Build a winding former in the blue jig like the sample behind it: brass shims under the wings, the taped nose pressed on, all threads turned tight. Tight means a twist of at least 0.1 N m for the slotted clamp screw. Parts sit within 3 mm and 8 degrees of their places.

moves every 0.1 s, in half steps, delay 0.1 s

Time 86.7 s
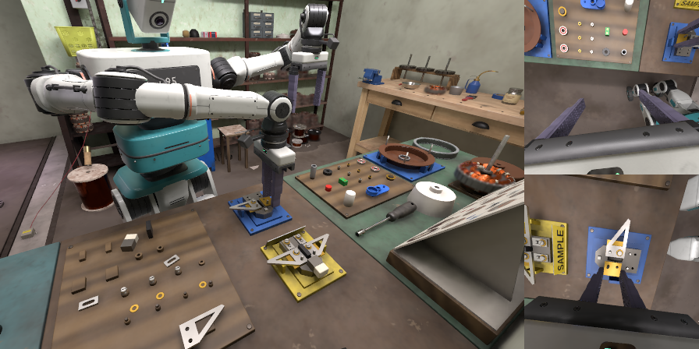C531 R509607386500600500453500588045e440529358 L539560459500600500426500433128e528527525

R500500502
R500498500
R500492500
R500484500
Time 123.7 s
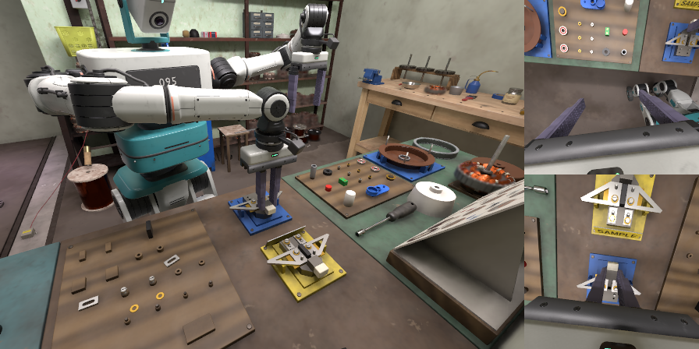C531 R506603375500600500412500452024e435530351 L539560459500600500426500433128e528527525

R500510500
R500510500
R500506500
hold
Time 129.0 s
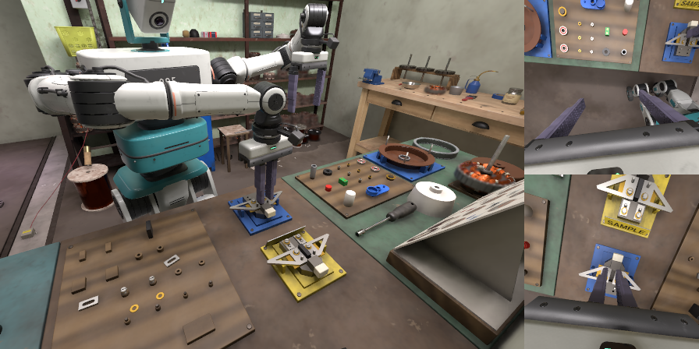C531 R504600381500600500422500437019e435529351 L539560459500600500426500433128e529527525

R494510526500470500500e505498507
R499514510500484500500
R500514502
R500512500
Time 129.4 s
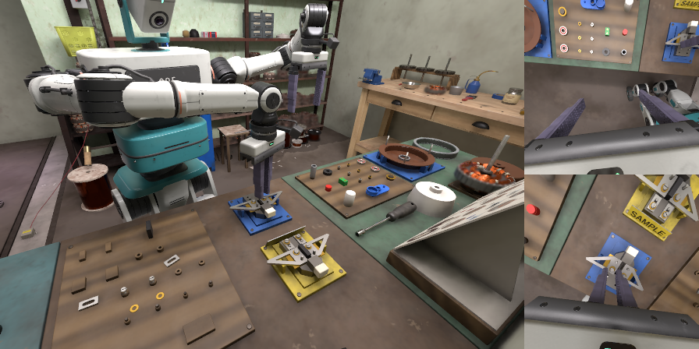C531 R503602387500600500439500421019e436529353 L539560459500600500426500433128e528527525

R500508500500500500490
hold
R500502500
hold
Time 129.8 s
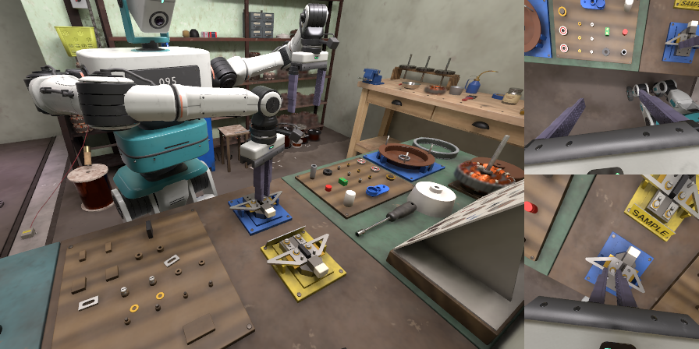C531 R503604387500600499439499421010e437530353 L539560459500600500426500433128e528527525

R502502500500500500497
hold
R502502500500506500500
R504502502502540500500
R506502505500578500500
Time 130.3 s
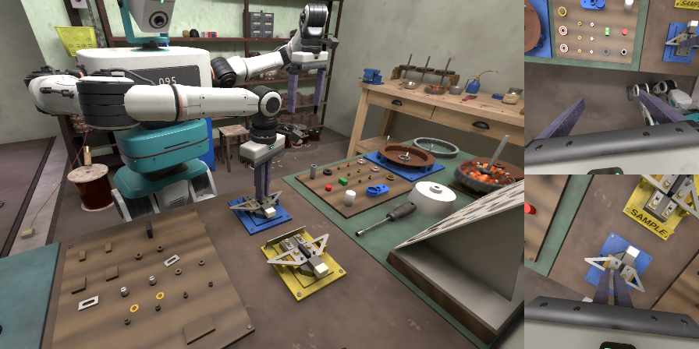C531 R503604387500600500435499424010e437530353 L539560459500600500426500433128e528527525

R506502505500594498500
R506500503500598498500
R506500503502598500500
R506500501500596500500
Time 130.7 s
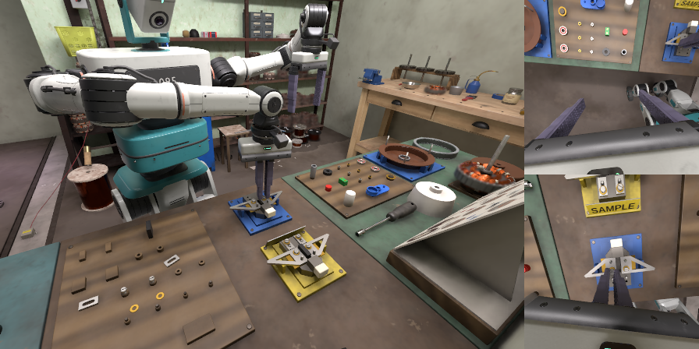C531 R504604388500600500401500485010e437529354 L539560459500600500426500433128e528527525

R506500501500596498500
R506500499500590498500
R504500500500556500500
R500500500500520500500
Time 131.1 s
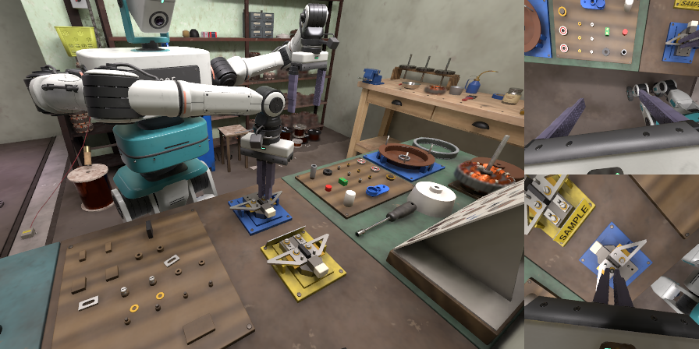C531 R505604388500600500413500549010e438528355 L539560459500600500426500433128e528527525

hold
hold
R500500500500498500506
hold
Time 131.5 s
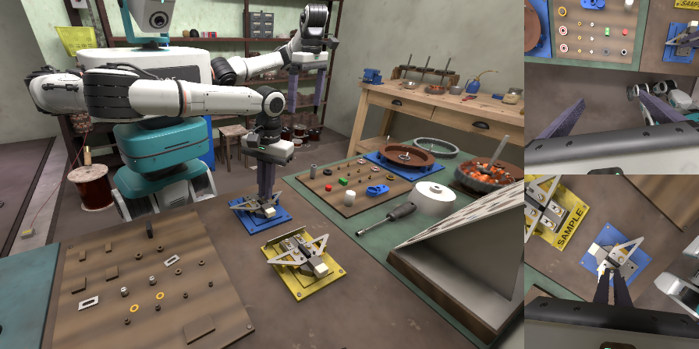C531 R505604388500600500415500553010e438528355 L539560459500600500426500433128e528527525

hold
hold
hold
R500500500
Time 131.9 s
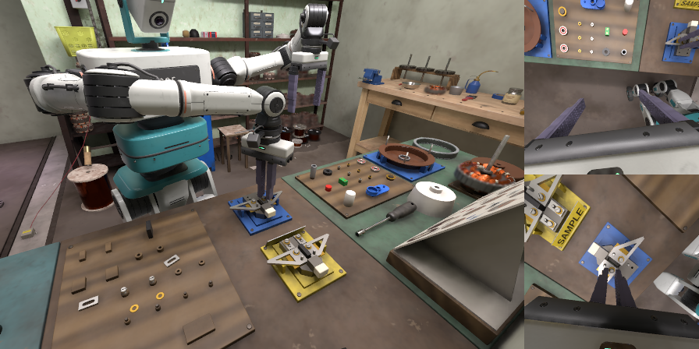C531 R505604388500600500415500552016e438528355 L539560459500600500426500433128e528527525

R500500500500494500500
R498500500500454500500
R496500502500412500500
R494500501500394500500
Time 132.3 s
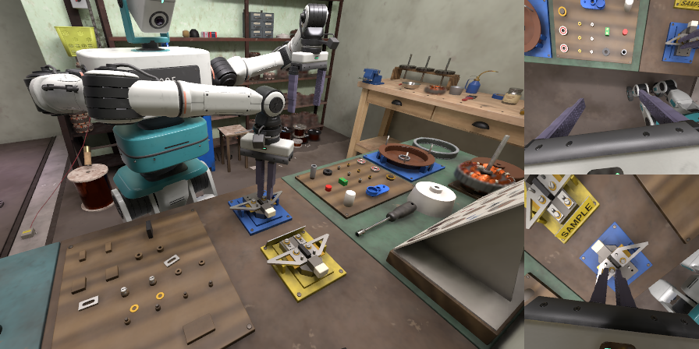C531 R505604388500600500405500530016e438528355 L539560459500600500426500433128e528527525

R492502499500390500500
R494502499500390500500
R494500497500390500500
R494500495500388500500
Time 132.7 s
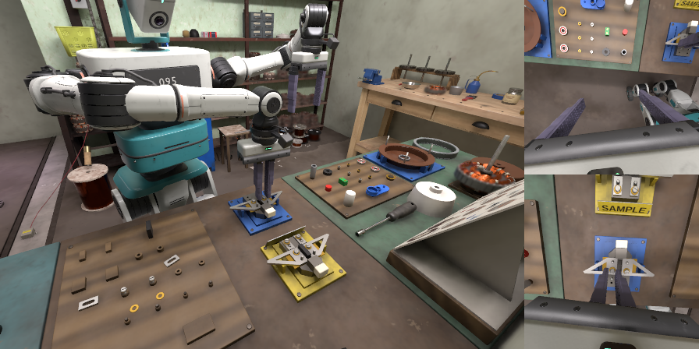C531 R503605388500600500413500450016e437530353 L539560459500600500426500433128e528527525

R496500496500388502500e500500500
R498500496498390502500
R498500496498398500493
R498500496500438500500
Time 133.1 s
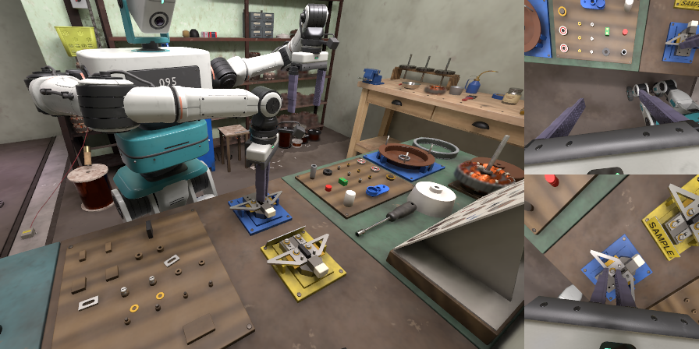C531 R503604387500600500478500402016e436531352 L539560459500600500426500433128e528527525

R500500498500488500500
R502500502500544500500
R501500506500586500497
R503500506500604500500
